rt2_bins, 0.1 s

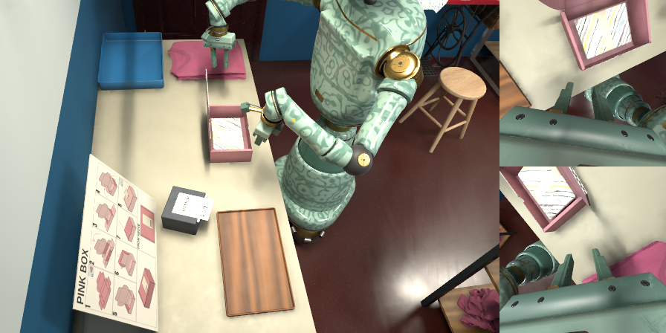R 479 -230 171, 1 25 -97, 77 -62 -15, 36. L 482 162 172, 1 -26 -97, -76 -62 16, 36. Base. Camera 940 899 1123, -31 -53 -79, -91 39 10

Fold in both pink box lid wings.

0 128 128 128 128 128 128 172 128 128 128 128 128 128 172 135 146 120
